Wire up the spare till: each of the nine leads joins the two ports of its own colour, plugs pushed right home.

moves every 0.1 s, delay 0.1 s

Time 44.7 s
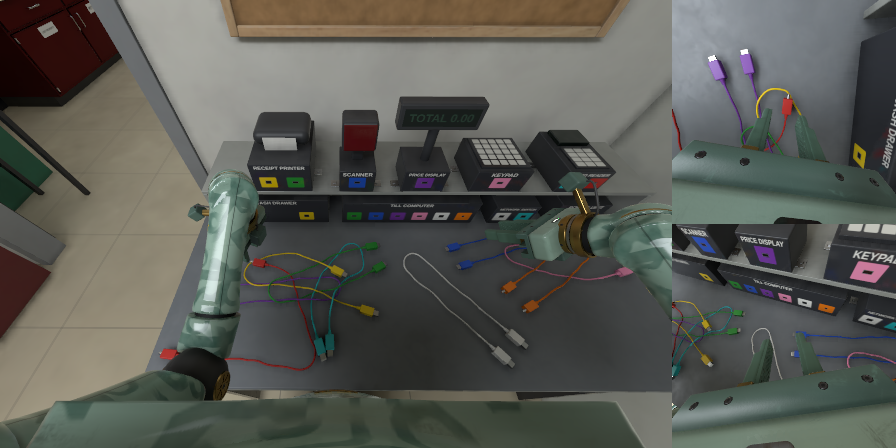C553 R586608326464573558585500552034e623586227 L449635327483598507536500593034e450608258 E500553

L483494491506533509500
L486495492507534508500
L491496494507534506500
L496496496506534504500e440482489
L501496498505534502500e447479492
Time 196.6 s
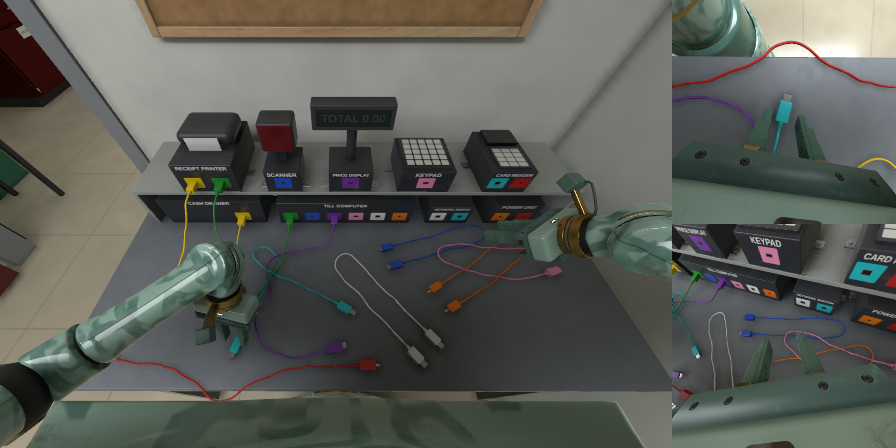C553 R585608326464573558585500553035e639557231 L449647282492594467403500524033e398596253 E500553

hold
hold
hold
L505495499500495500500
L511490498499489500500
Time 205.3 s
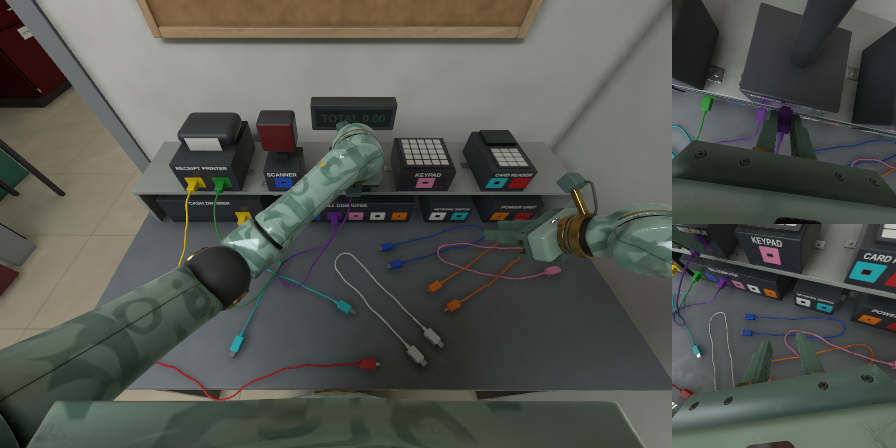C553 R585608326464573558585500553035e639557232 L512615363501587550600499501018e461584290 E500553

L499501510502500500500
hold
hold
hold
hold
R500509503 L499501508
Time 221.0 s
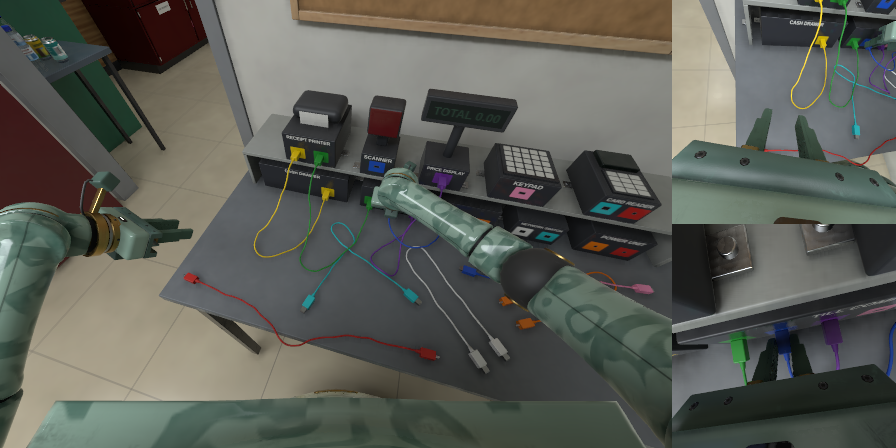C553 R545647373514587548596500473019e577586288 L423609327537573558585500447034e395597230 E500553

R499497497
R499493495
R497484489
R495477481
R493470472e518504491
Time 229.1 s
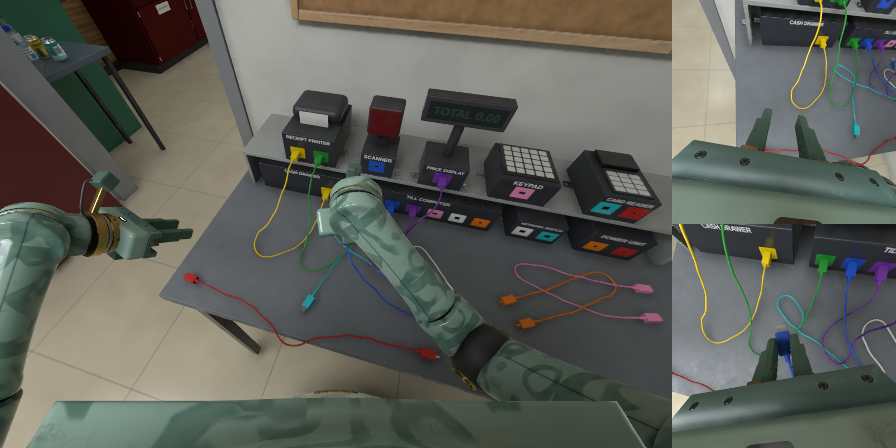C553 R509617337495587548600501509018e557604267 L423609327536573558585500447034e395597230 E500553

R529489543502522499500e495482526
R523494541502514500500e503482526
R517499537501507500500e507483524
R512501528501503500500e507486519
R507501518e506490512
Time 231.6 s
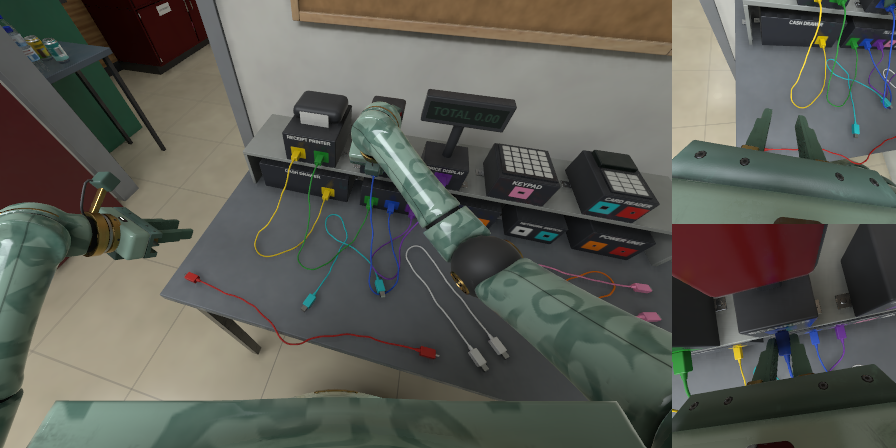C553 R530613380514586549596500473018e558582293 L423609327536573558585500447034e396598231 E500553

hold
hold
R504502511504500500500
hold
hold
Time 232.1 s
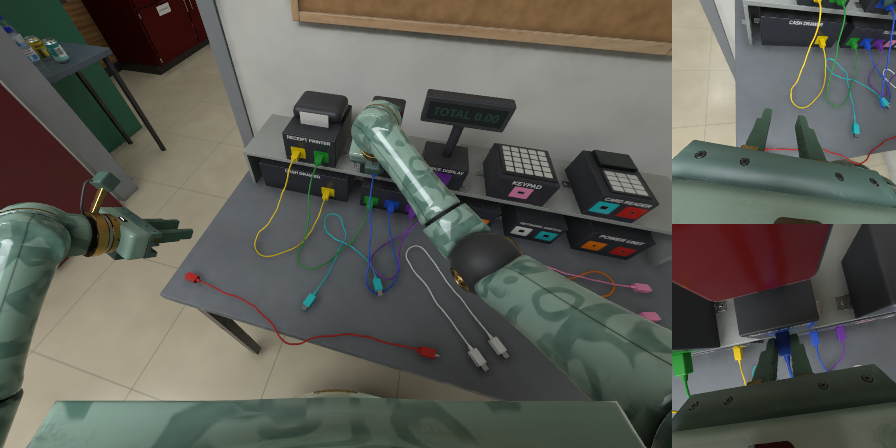C553 R530613380514587548596500473018e558582294 L423609327537573558585500447034e396598231 E500553

R504501509
R503501507
R502500504502501500500
R500500501502501500506
R500499500
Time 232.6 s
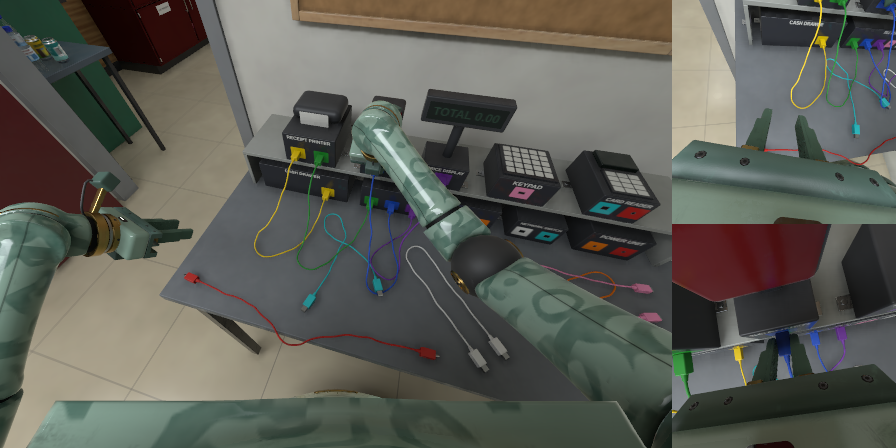C553 R530613379514586548596500473018e558583292 L423609327537573558585500447034e396597230 E500553

R500499499501500500515
R500496498
R499493495
R497485489e499503498
R494479481500500500494e497507495
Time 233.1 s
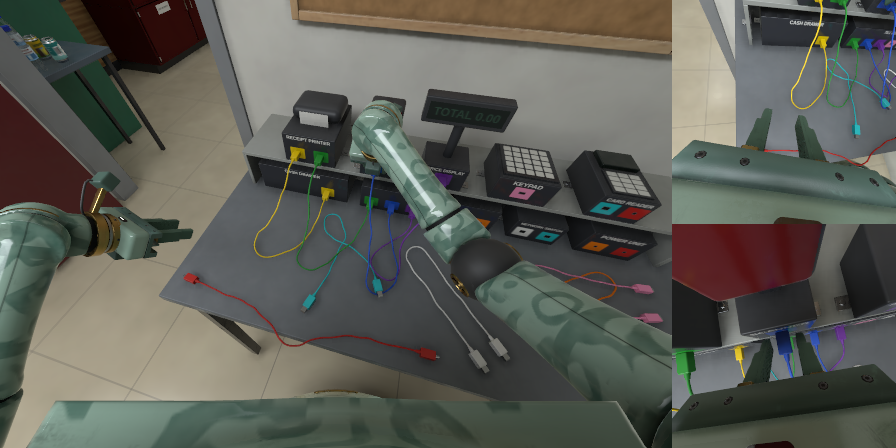C553 R530612378514586549596500473033e558584291 L423609327536573558585500447034e395597230 E500553

R491477470499499500500
R489481460498496500490
R487492454497490500500
R486503451494483500500e493525471
R487510453491475500500e498521474
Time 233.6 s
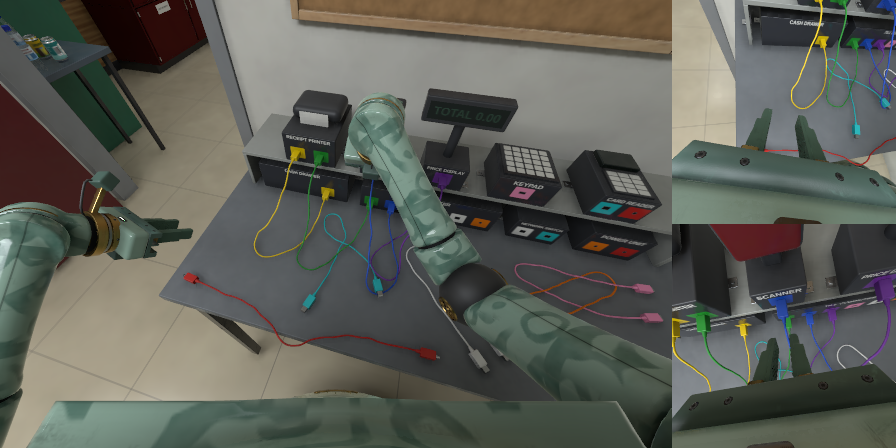C553 R525602361510587549598500480017e554592283 L423609327537573558585500447034e395597230 E500553

R488512458490470500500
R491515466489467498500
R493519473489467497500
R496529481490469496500
R498540487491472496500
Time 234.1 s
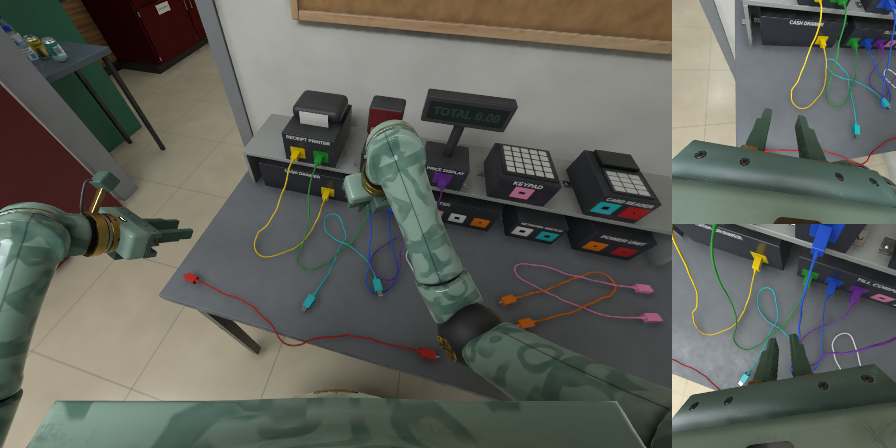C553 R519609341489594533594499533017e554600273 L423609327537573558585500447034e395597230 E500553

R501549493492476496500
R502552499495481497500
R503549503497486498500
R503542504498491499500
R502529504
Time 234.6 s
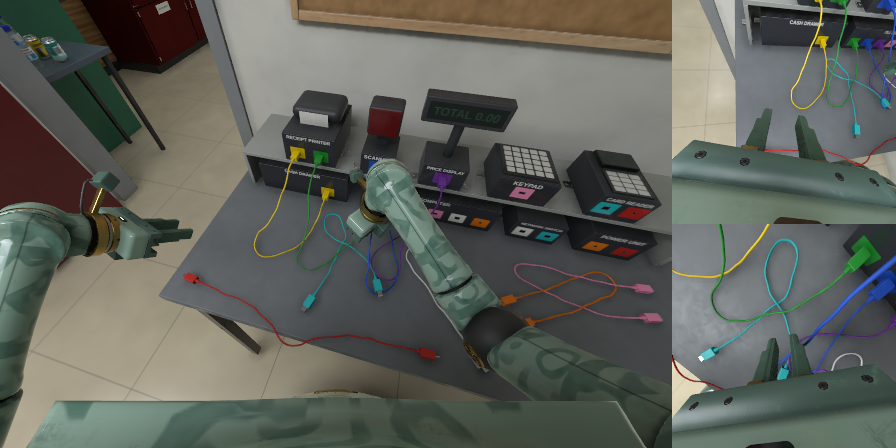C553 R519634338486598516574500568017e564601272 L423609327536573558585500447034e395597230 E500553

R501517502
R501507501
R500502500
hold
hold
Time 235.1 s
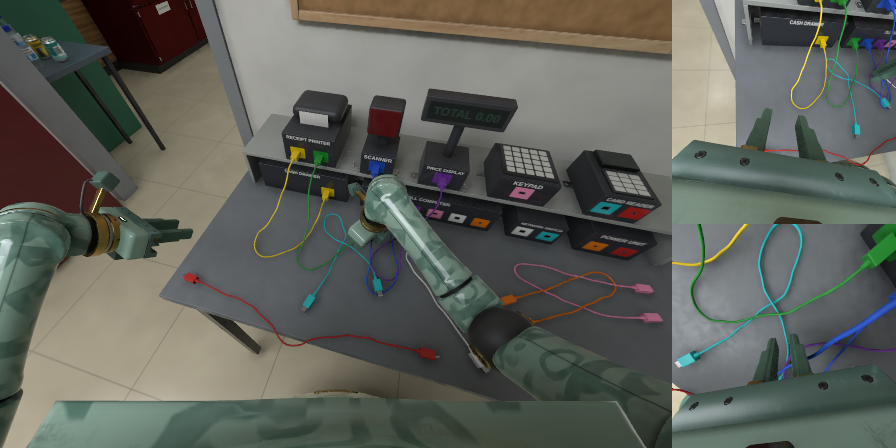C553 R519643339485598515571500570017e566601271 L423609327536573558585500447034e395597230 E500553

hold
hold
R498503502
R495508505
R491514509
R489519511
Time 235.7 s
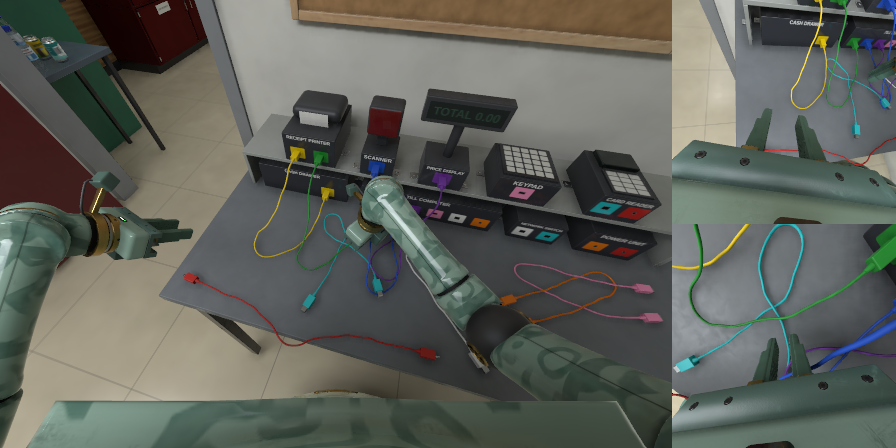C553 R518645341485598515571500570017e565601272 L423609327536573558585500447034e395597230 E500553

R491520510
R495519506
R497514503
R499509501
R500505499500499500497
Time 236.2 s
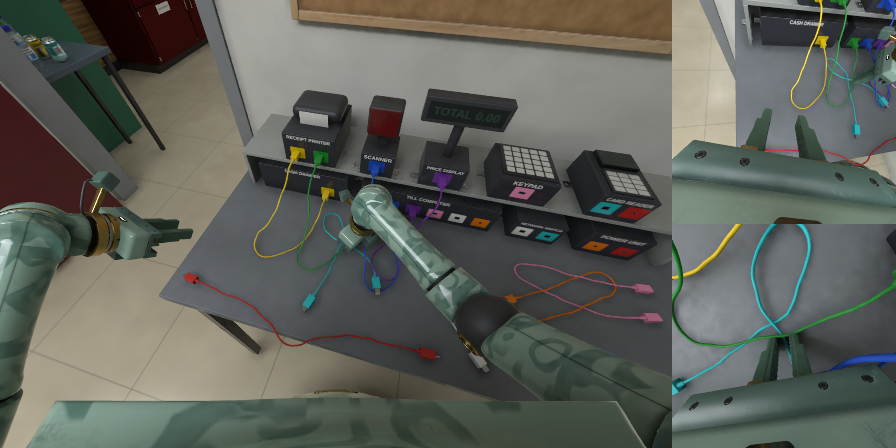C553 R514655345485598515572500570017e561599276 L423609327536573558585500447034e395597230 E500553

R500503499500499500496
R500503499500500500490
hold
R501502499499500499495
R501502499499500499495
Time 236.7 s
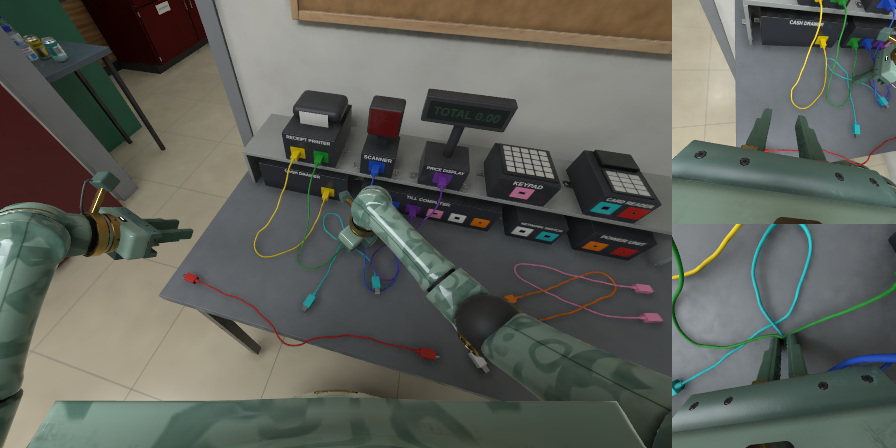C553 R514655345485598515571500570010e561599276 L423609327536573558585500447034e395597230 E500553

R501502499500500500495
R501502498500500500500
hold
hold
R500502499499500499509
hold
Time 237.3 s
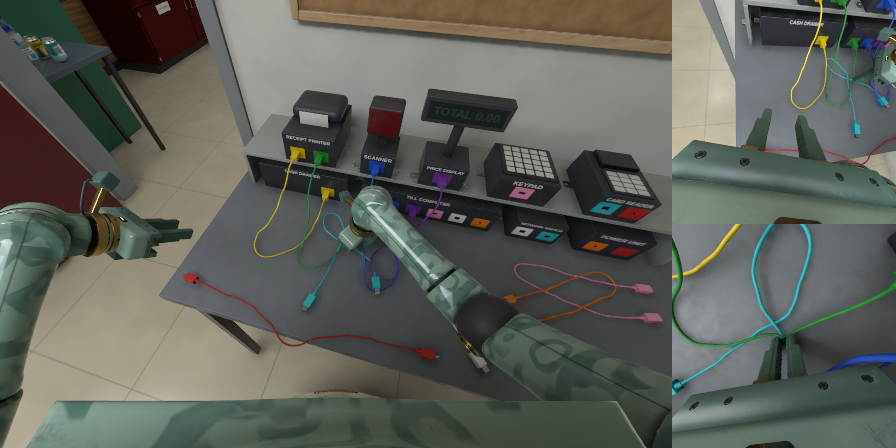C553 R515655345485598516571500570009e561599275 L423609327536573558585500447034e395597230 E500553

R500502498499500500510
R501502498499500500507
R503501497500498500500
R505500496500496500500
R507499494499495500500
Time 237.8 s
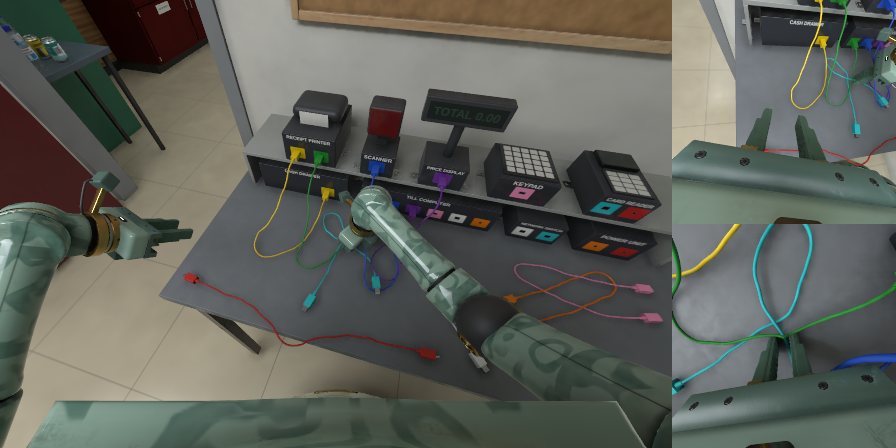C553 R515655344485598515570500571018e562599275 L423609327537573558585500447034e396597230 E500553

R508500493499494499500
R507501494500495499500
R504502496500496500500
R502503497
hold
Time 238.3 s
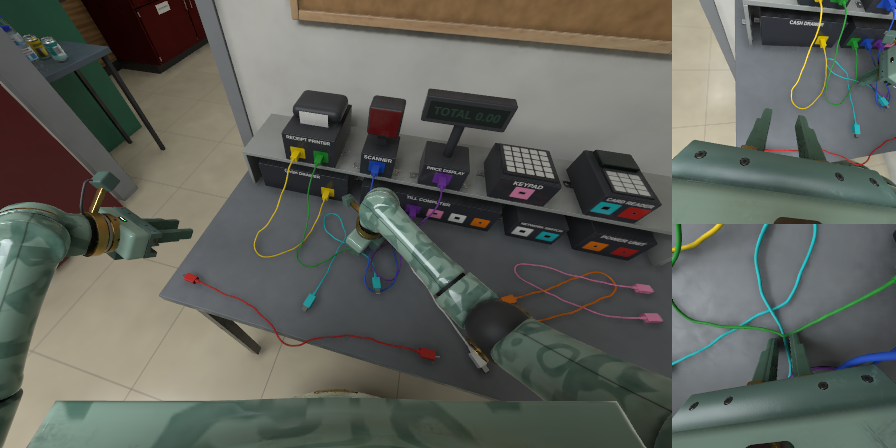C553 R518655342484598514564499577018e565600274 L423609327536573558585500447034e395597230 E500553

hold
R501502498499500500482
hold
hold
hold
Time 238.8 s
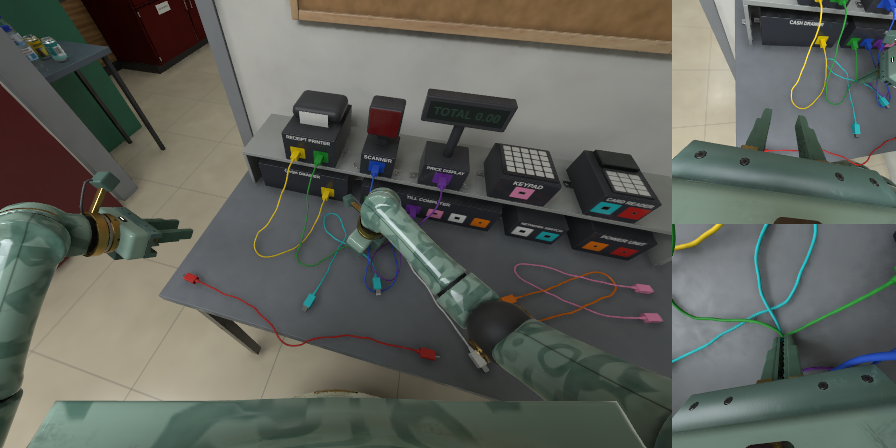C553 R518655342484598514563499577004e565600274 L423609327536573558585500447034e395597230 E500553

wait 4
R500502497499500499510
R500502497499500500506
R500503497499500500500
R500502499
R500502499499500499508
R500501499
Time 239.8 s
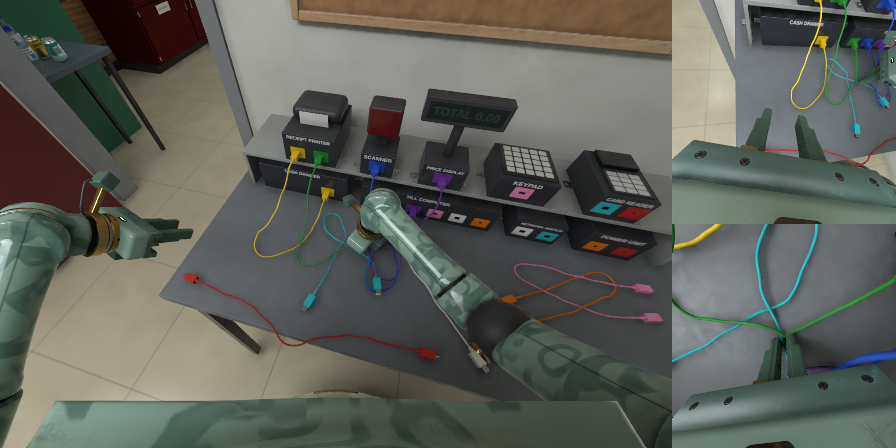C553 R518655342484598514563500577010e565600273 L423609327536573558585500447034e395597230 E500553

R500499499
R500495498
R502492498
R505492497500501500500
R507495495500502500500
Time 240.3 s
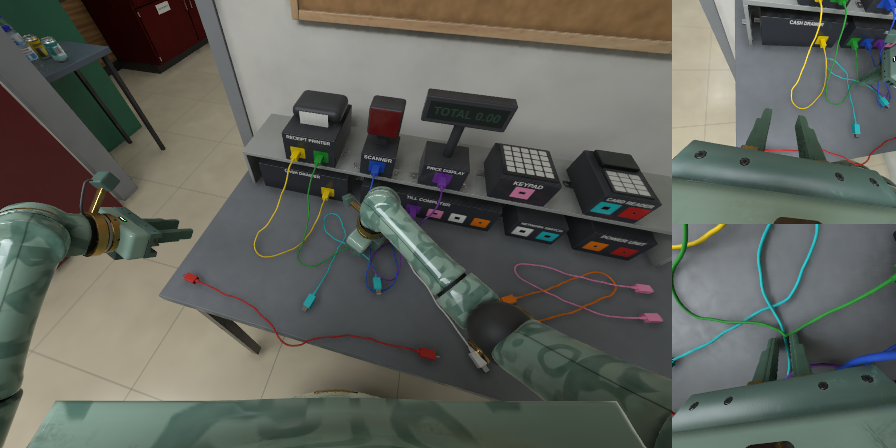C553 R518653341485598513563500577018e566600273 L423609327536573558585500447034e395597230 E500553

R508499494500502501500
R507504494500502501500
R505508496
R502508498
R501506499
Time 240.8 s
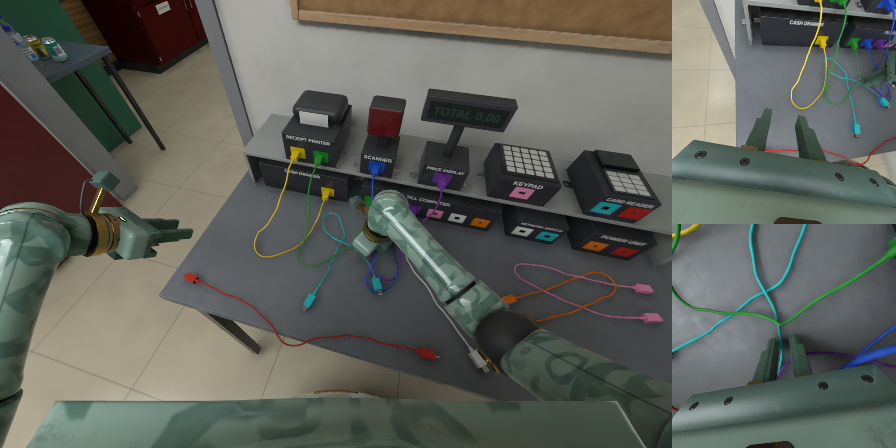C553 R522654339484598514566500575018e569602270 L423609327536573558585500447034e395597230 E500553

R500503499
hold
R500502500500500499483
hold
hold
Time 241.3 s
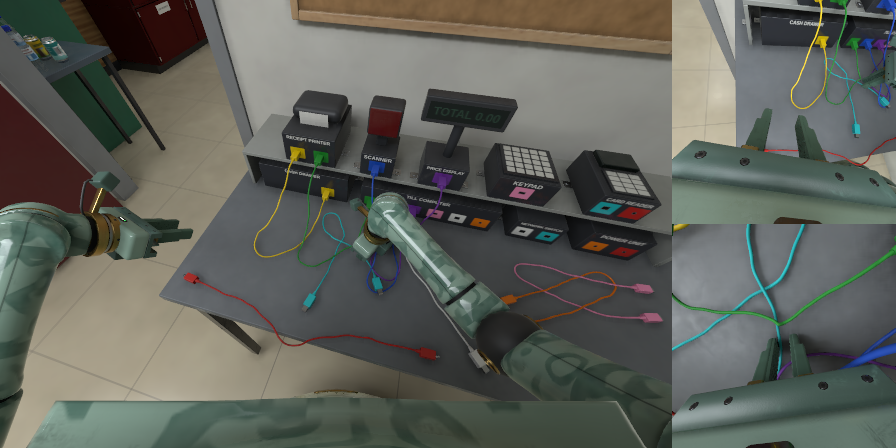C553 R522655339484598514566500575018e569602270 L423609327536573558585500447034e395597230 E500553

hold
hold
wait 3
R500500501500500500509
R497497501
R488492501500498500500
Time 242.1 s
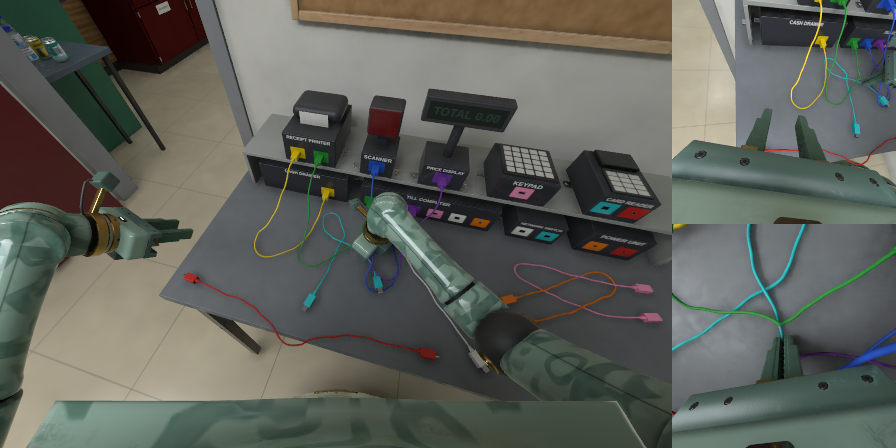C553 R522655339485598513566500575004e568602270 L423609327536573558585500447034e395597230 E500553

R479487500500496500500
R471483499500495500500
R468480497500495500500
R471476493500496500500
R475472489500497500500
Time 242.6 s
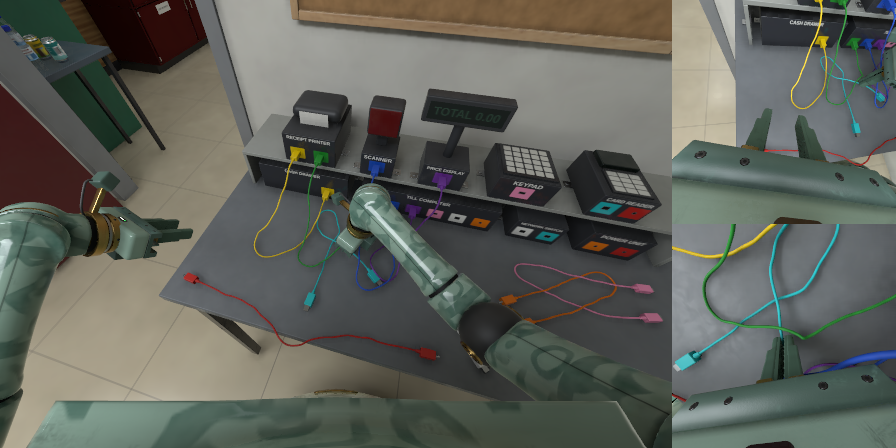C553 R510648338484598512561500579004e561600273 L423609327536573558585500447034e395597230 E500553

R481471483500497500500
R486471479500497500500
R492472476500497500500
R497473474499497500500
R502476472499496500500
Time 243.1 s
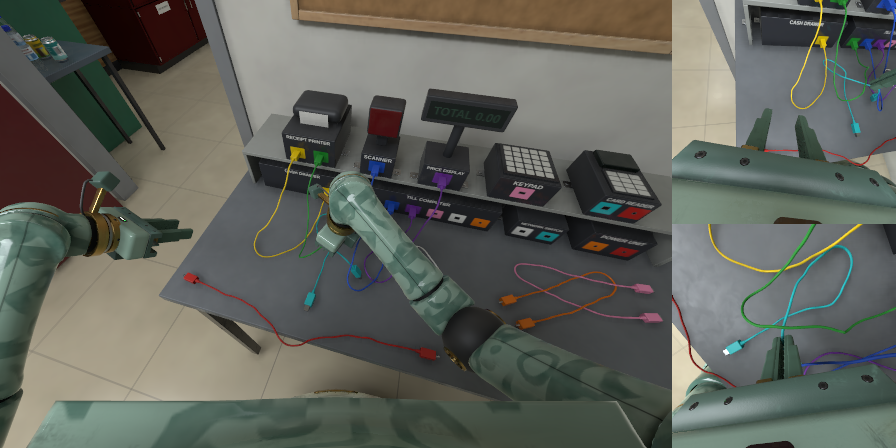C553 R501633329483598512556499583004e555601271 L423609327537573558585500447034e395597230 E500553

R506479472499494499500
R509482473499493499500e511504496
R510484474499493498500e527498508
R512486475498493498500e536493516
R513489477498493499500e536489518
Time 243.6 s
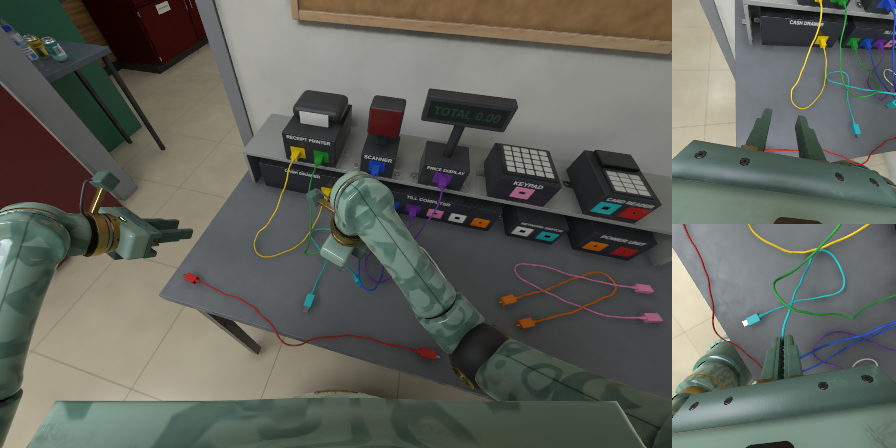C553 R504622315483598511547499588004e559604267 L423609327537573558585500447034e395597230 E500553

R510492482498494499500e530489516
R507495487498496499500e521491512
R504498493
hold
hold
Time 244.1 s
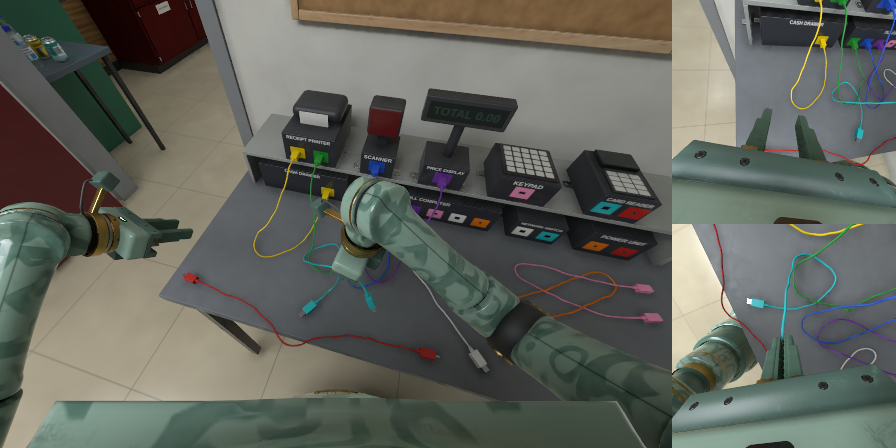C553 R508618307484598507540500592004e572599274 L423609327537573558585500447034e395597230 E500553

hold
hold
hold
hold
hold
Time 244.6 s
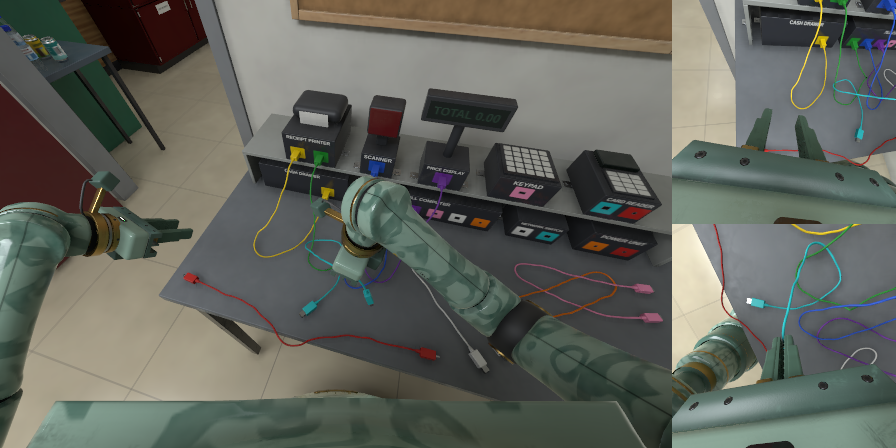C553 R508618307484599507540500592004e572599274 L423609327536573558585500447034e395597230 E500553

hold
hold
hold
hold
R504502498500498500500
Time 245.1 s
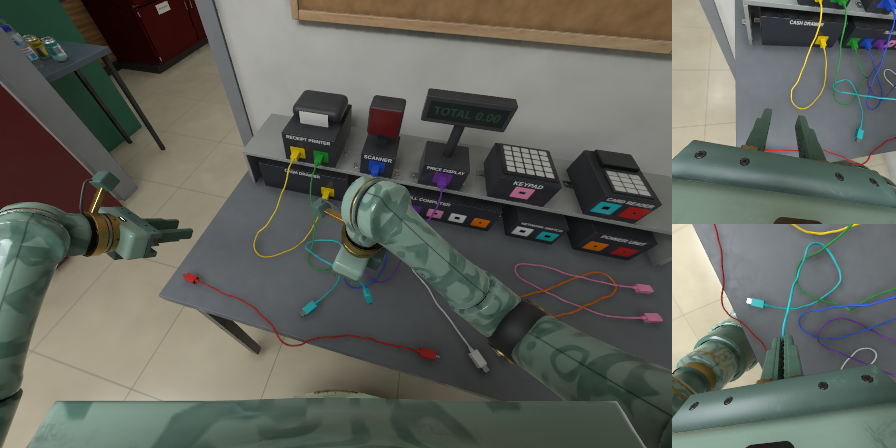C553 R508618307484599507540500592004e572599274 L423609327536573558585500447034e395597230 E500553

R509504495500496500500e512500497
R515508490500494500500e523499495
R520513486500492500500e530499491
R523517484500490500500e533499487
R523520485500489500500e529502482
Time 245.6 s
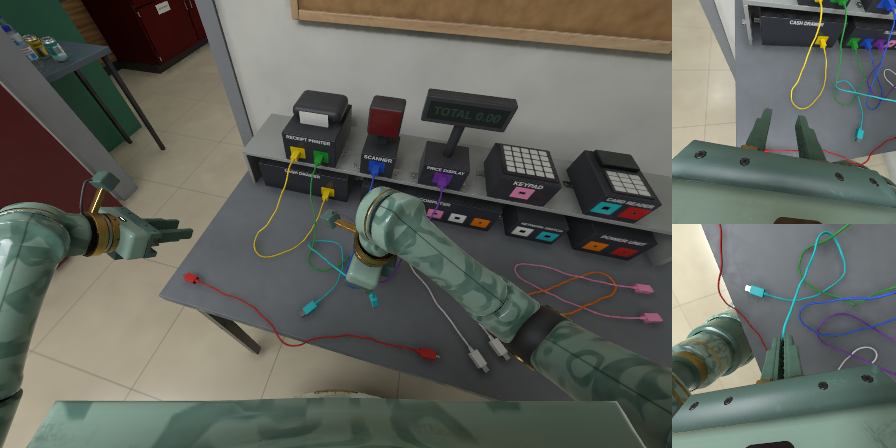C553 R514621303484598506532500595004e580600271 L423609327537573558585500447034e395597230 E500553

R518524488500490500500
R512527491500492500500
R506530495500494499500
R500531499500495499500
R495531502500496500500
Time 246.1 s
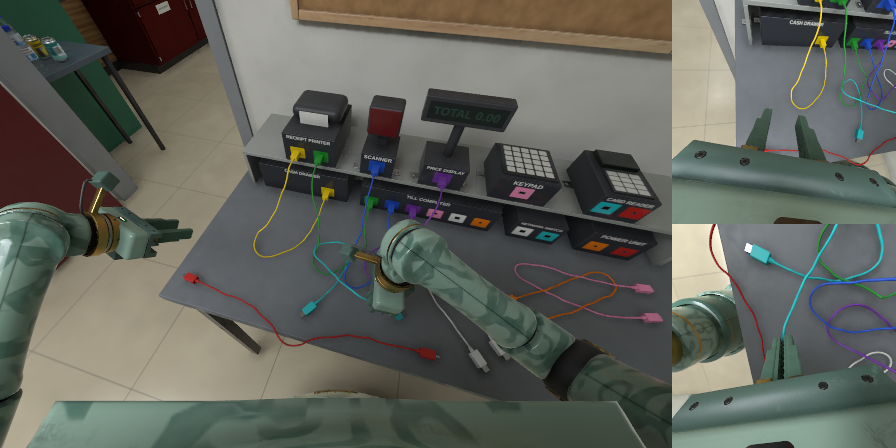C553 R522635297483599503516500599004e589603259 L423609327537573558585500447034e395597230 E500553

R493530503500497500500
R492528503501498500500e489507490
R492524503501498500500
R493518502
R495511501
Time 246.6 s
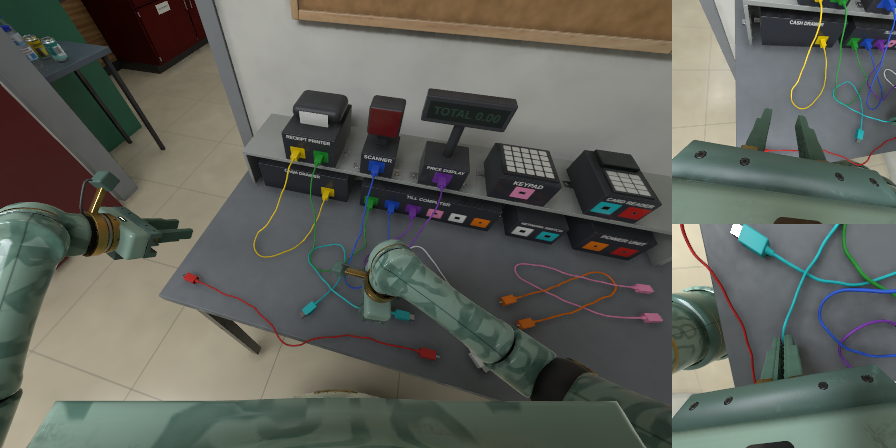C553 R519650299483599502510500600004e584607254 L423609327536573558585500447034e395597230 E500553

R498505501
hold
R500500500
hold
R500500499500500500510
R500499499500500500507
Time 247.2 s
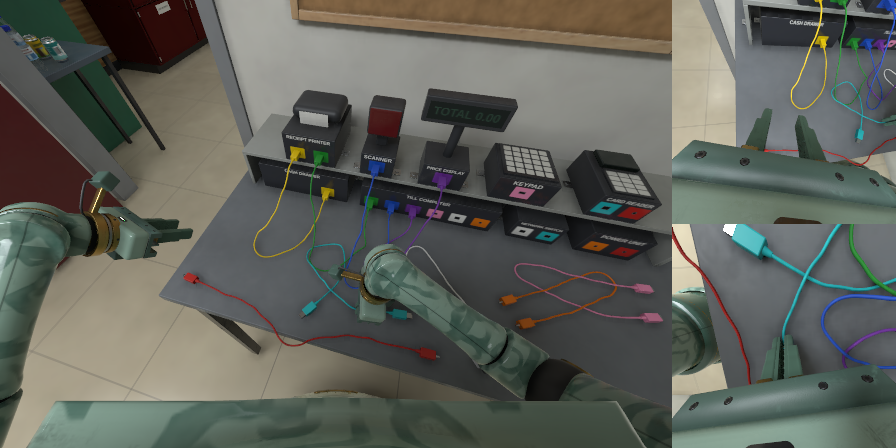C553 R517654299483599502510500600004e583607254 L423609327536573558585500447034e395597230 E500553

hold
hold
R500499500500500500509
R501496500
R502491500
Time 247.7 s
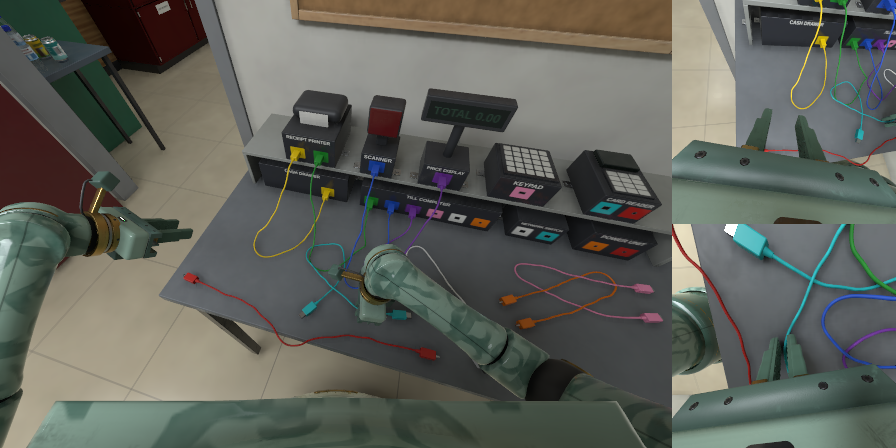C553 R517653299483599502510500600011e583607254 L423609327536573558585500447034e395597230 E500553

R503483500
R504476499
R504478499
R503484500
R502491500
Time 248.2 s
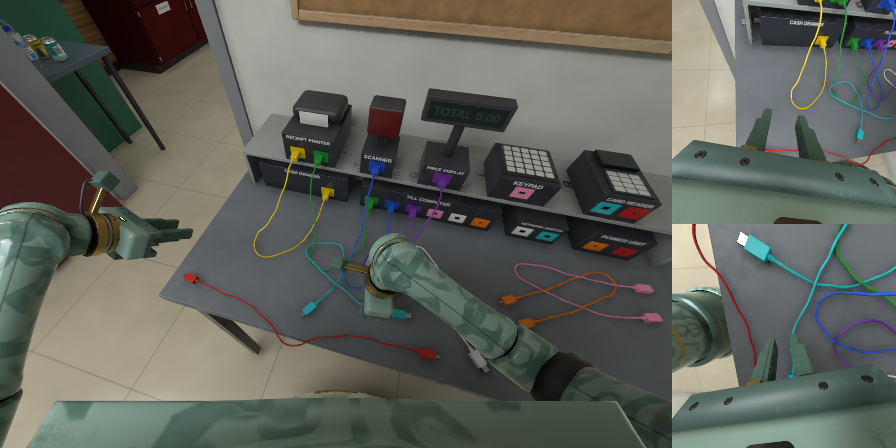C553 R519644299483599502510500600020e585606256 L423609327536573558585500447034e395597230 E500553

hold
hold
hold
R504497498500504499503
R510493496499509497508
R519489493498517494500
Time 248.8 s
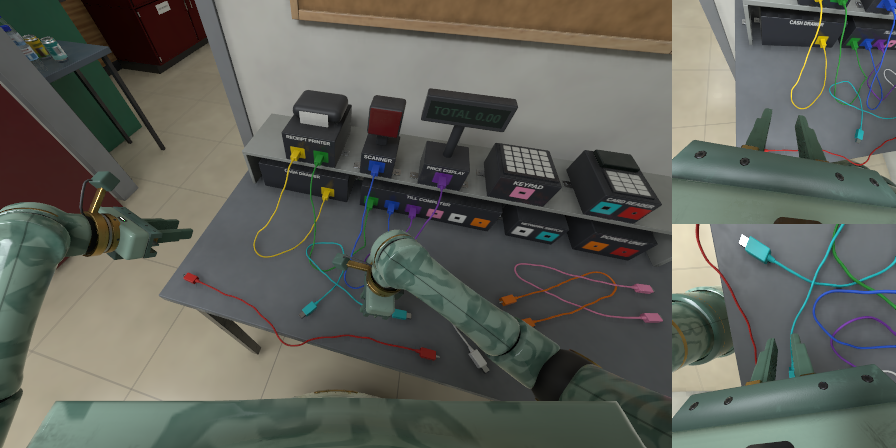C553 R520642299484599502512500599023e586605257 L423609327536573558585500447034e395597230 E500553

R526485491498525492505e511496500
R530483491497530492500e518491505
R533484492496532493500e530480516
R536487496497533495500e536476514
R537490499498533497500e534479503
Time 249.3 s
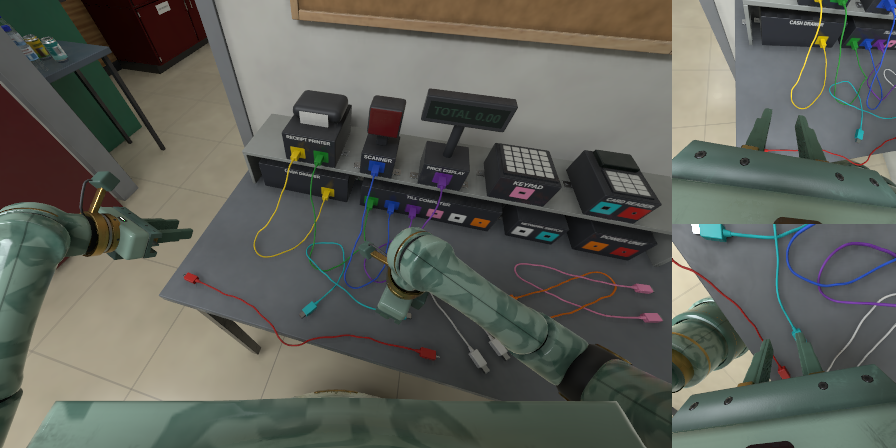C553 R533634295497600502554500584033e595600260 L423609327537573558585500447034e395597230 E500553

R537493503499533500500e530484492
R537496507501533501500e528488485
R538498511503533502500e526490480
R539499514505533502500e523490477
R539500517508533502500e520491476
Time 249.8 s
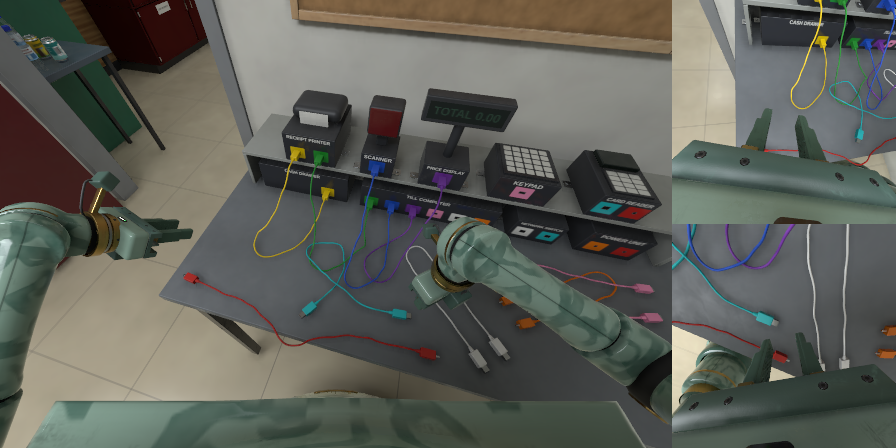C553 R553631297499600503593500538033e611592255 L423609327537573558585500447034e395597230 E500553

R540501520510532501500e517493477
R540501523512531500500e512495479
R541500526514530498500
R541500529515529496500
R541500531516528494500
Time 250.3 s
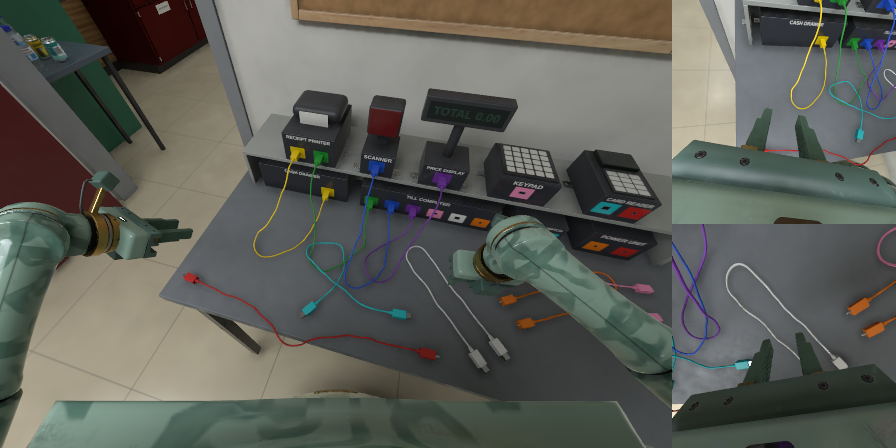C553 R574632309504598522598500480033e619589243 L423609327536573558585500447034e395597230 E500553

R539499531516526492500
R536498529515523491500
R527498522512517492500
R517498514508511494500
R508499507504506497500
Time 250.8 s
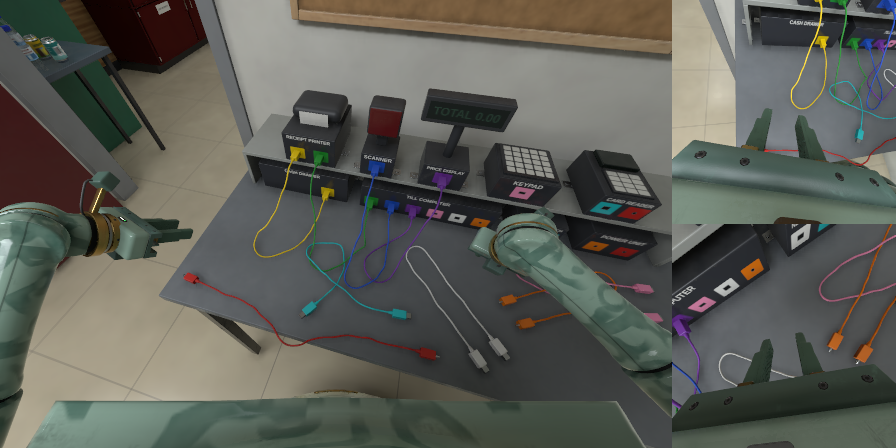C553 R594631324530587539579500439033e617591242 L423609327536573558585500447034e395597230 E500553

hold
hold
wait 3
R499500500
hold
hold
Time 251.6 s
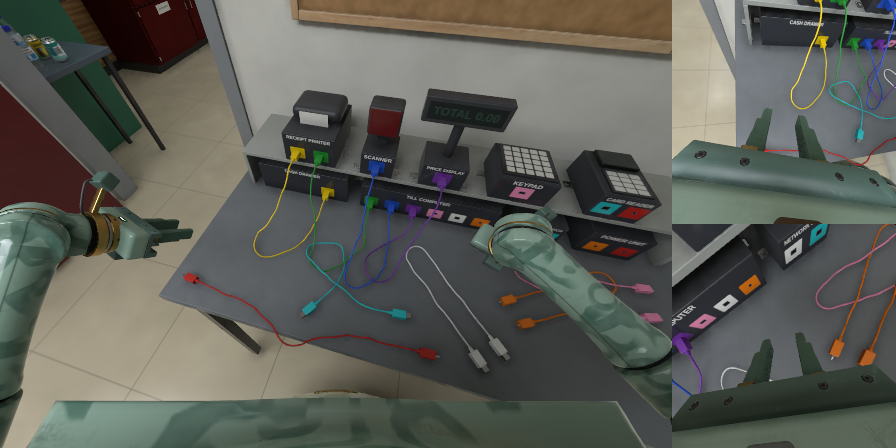C553 R596631326534585540576500435033e616592243 L423609327536573558585500447034e395597230 E500553

hold
B501497497
B503487490
B505474479
B507461469
B509451460
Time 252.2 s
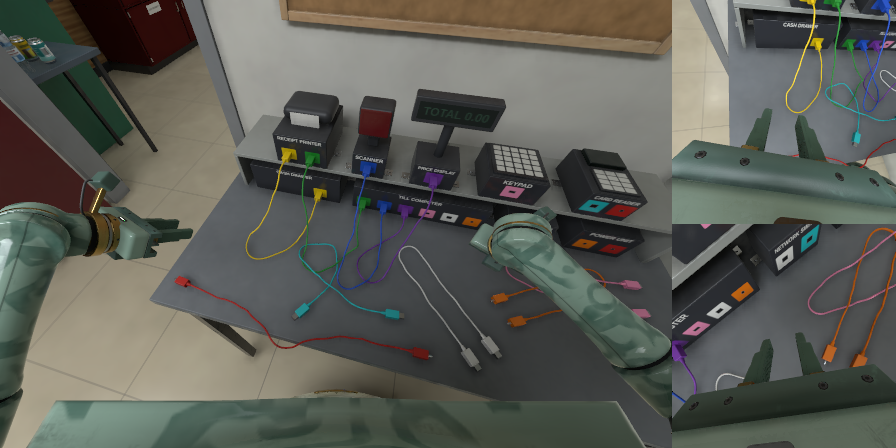C553 R596631326534585540576500435033e617592243 L423610327537573558584500447034e397597230 E500553

B511445456
B511443454
B510444456
B509450460
B508458466
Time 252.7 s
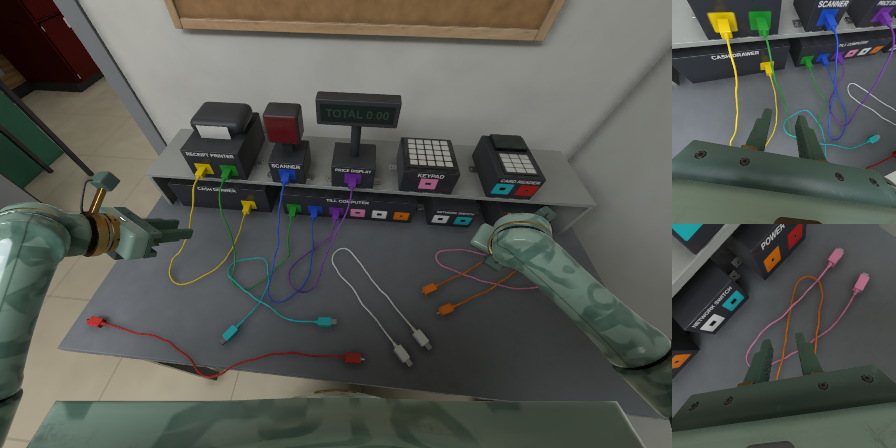C553 R596631325534585540576500435033e615592243 L423609327536573558585500447034e395597229 E500553

B506470475
B503483486
hold
hold
hold
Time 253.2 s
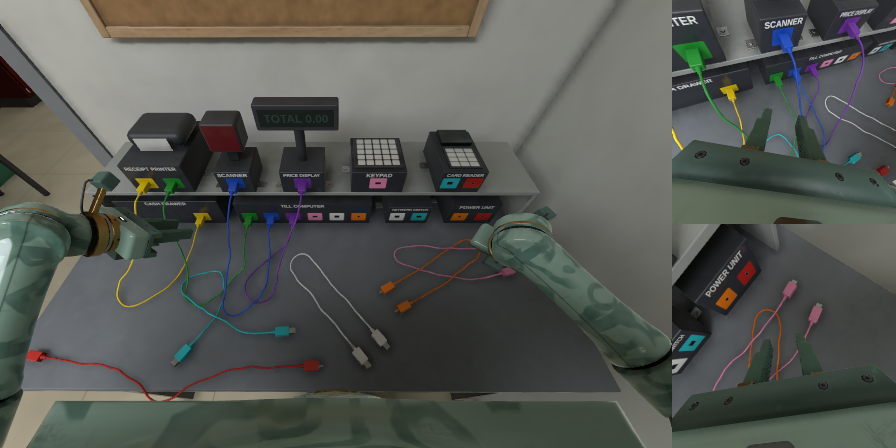C553 R595631326534585540576500435033e615592243 L423609327536573558585500447034e395597230 E500553

hold
hold
hold
hold
R506500498501505499500
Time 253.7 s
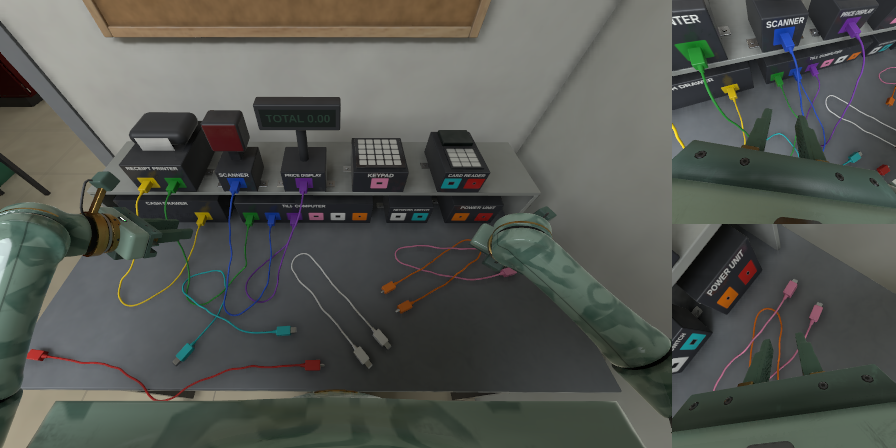C553 R596631326534585540576500435033e616592243 L423609327536573558585500447034e395597230 E500553

R515500496501511499500
R526501494502520498500
R534502496503527496500
R537505506503529495500
R536507519503528495500
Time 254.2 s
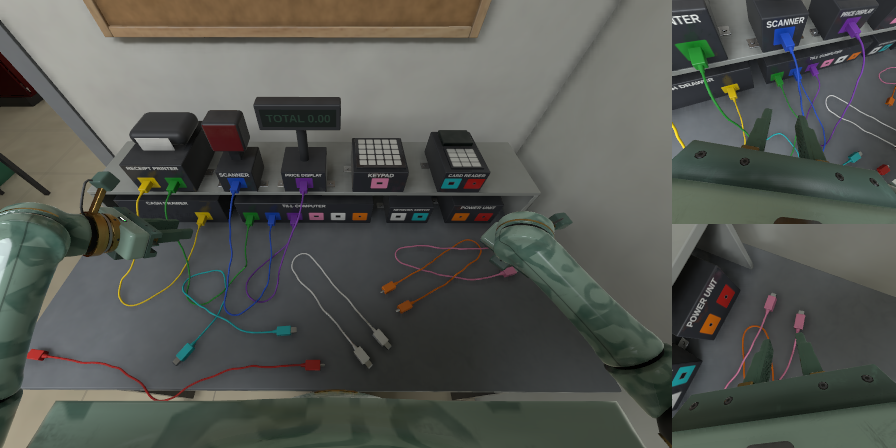C553 R606632324547583532556500417033e612595243 L423609327536573558585500447034e395597230 E500553

R530509533502524496500e479502541
R522511541501519497500e480494550
R516514540501514497500
R511516533501509498500
R507515521501505499500
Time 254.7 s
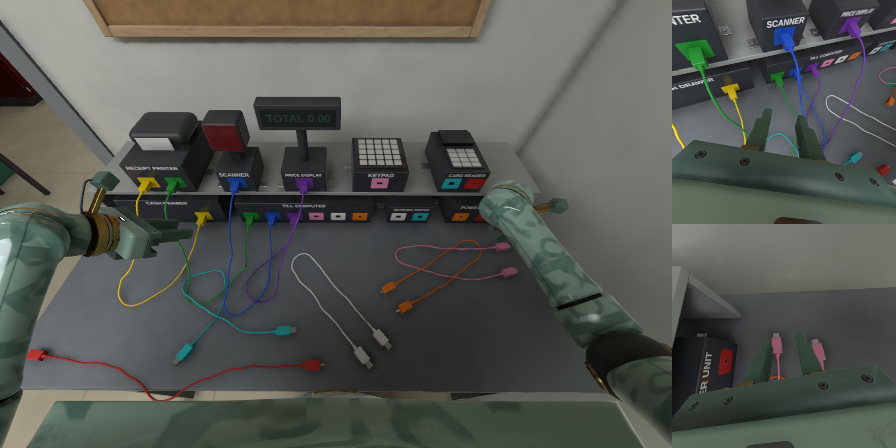C553 R620638340561578511519500402033e601595263 L423609327536573558585500447034e395597230 E500553

R503511510501502499500
R501506503
hold
hold
R500503499
